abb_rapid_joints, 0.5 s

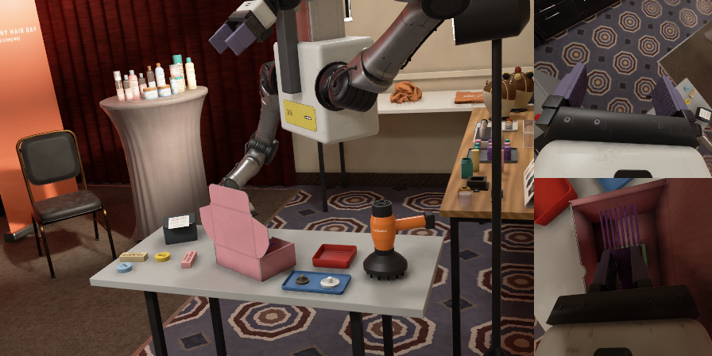R joints -7 43 -38 117 68 -67 106, 227 -146 105, -22 63 -74, 94 33 0, 23. L joints 21 128 7 125 -79 48 45, 415 379 753, 82 0 -57, 0 -100 0, 94. Torso joints 530. Base. Camera 822 1564 830, -35 -89 -28, -91 39 -11
T_ROB_R: MoveAbsJ [-6.6,42.8,-37.9,117.3,68.1,-67.5,105.6], vmax, fine, tool0;
T_ROB_R: g_MoveTo 23.4;
T_ROB_L: MoveAbsJ [21.3,127.8,7.2,125.2,-78.8,47.5,45.0], vmax, fine, tool0;
T_ROB_L: g_MoveTo 94.0;
Set_torso [529.5];
Set_base [0.0,0.0,0.0];

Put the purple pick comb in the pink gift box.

T_ROB_R: MoveAbsJ [-6.5,38.9,-39.9,106.4,68.1,-63.7,97.4], vmax, fine, tool0;
T_ROB_R: g_MoveTo 21.8;
Set_base [-0.1,-0.1,0.0];
